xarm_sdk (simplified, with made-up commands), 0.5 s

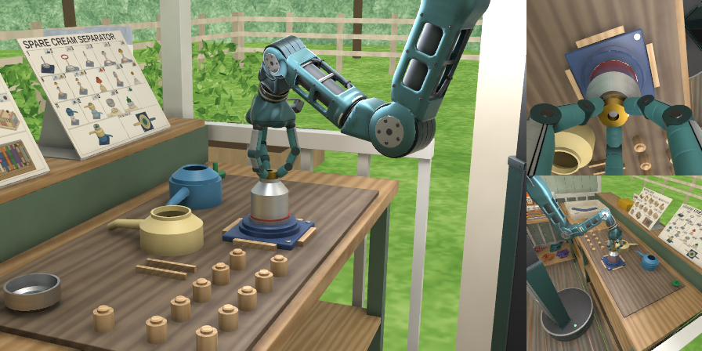R 334 -320 151, 0 1 -100, -22 98 0, 25, tips 0 -22 152, 17 10 152, -18 10 151. Base. Camera 546 991 491, -14 -96 -26, -99 15 0
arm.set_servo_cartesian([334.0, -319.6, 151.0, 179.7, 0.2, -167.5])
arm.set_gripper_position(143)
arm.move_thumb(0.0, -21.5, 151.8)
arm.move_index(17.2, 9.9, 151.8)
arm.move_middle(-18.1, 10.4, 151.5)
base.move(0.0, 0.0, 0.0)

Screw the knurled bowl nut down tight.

arm.set_servo_cartesian([334.0, -319.8, 152.0, 180.0, 0.0, -200.9])
arm.set_gripper_position(56)
arm.move_thumb(0.0, -0.4, 141.8)
arm.move_index(-8.3, -4.1, 135.3)
arm.move_middle(6.9, -3.6, 136.0)
base.move(-0.1, 0.0, 0.0)
